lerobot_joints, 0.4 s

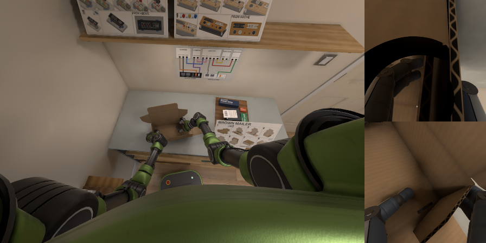R joints -1 13 53 46 -79 -12, 557 -61 26, 54 55 -63, 84 -43 34, 54, tips 0 -28 143, 12 43 146, -12 43 147. L joints -25 -3 73 -57 -68 -24, 523 150 25, 68 -1 -74, -4 100 -5, 6, tips 0 12 145, 12 -10 145, -12 -13 145. Torso joints 759. Base. Camera 88 -12 966, 46 -8 -88, -18 -98 0
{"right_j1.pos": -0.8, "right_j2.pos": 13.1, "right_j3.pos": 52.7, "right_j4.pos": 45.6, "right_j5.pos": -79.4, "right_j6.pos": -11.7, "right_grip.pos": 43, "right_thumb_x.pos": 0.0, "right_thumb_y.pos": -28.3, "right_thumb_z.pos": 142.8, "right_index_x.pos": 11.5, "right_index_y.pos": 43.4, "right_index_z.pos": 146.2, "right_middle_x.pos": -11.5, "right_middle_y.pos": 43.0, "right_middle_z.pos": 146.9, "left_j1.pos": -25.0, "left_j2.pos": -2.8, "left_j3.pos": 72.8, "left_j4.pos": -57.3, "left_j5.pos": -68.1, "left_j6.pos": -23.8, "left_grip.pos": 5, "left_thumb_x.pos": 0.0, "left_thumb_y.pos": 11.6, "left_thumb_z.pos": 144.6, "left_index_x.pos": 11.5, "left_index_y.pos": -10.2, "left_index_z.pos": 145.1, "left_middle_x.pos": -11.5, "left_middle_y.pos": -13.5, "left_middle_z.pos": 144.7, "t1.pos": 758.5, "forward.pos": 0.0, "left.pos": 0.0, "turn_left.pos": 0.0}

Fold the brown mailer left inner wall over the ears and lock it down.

{"right_j1.pos": -1.4, "right_j2.pos": 13.0, "right_j3.pos": 51.7, "right_j4.pos": 45.1, "right_j5.pos": -77.6, "right_j6.pos": -11.8, "right_grip.pos": 46, "right_thumb_x.pos": 0.0, "right_thumb_y.pos": -37.1, "right_thumb_z.pos": 145.3, "right_index_x.pos": 11.5, "right_index_y.pos": 37.5, "right_index_z.pos": 146.1, "right_middle_x.pos": -11.5, "right_middle_y.pos": 37.7, "right_middle_z.pos": 146.7, "left_j1.pos": -27.0, "left_j2.pos": -1.6, "left_j3.pos": 65.2, "left_j4.pos": -64.5, "left_j5.pos": -66.5, "left_j6.pos": -14.2, "left_grip.pos": 0, "left_thumb_x.pos": 0.0, "left_thumb_y.pos": 3.4, "left_thumb_z.pos": 141.4, "left_index_x.pos": 11.5, "left_index_y.pos": -6.1, "left_index_z.pos": 143.7, "left_middle_x.pos": -11.5, "left_middle_y.pos": -13.3, "left_middle_z.pos": 144.8, "t1.pos": 755.9, "forward.pos": 0.1, "left.pos": -0.1, "turn_left.pos": 0.0}
